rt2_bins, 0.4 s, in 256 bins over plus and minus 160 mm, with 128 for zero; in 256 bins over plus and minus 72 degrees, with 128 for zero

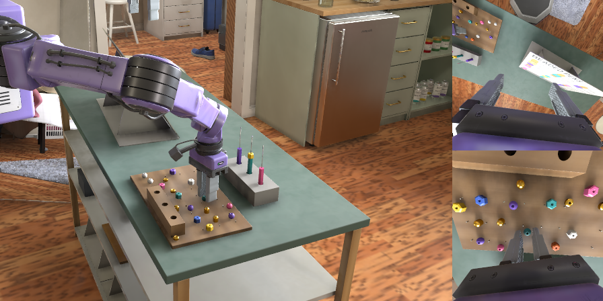R 492 -354 29, -1 0 -100, 0 100 0, 22. L 563 43 402, 0 0 -100, 0 100 0, 94. Base. Camera -214 -1242 721, 58 68 -45, 77 -64 4

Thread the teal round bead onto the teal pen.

0 128 128 127 128 128 128 194 128 128 128 128 128 128 0 128 128 128
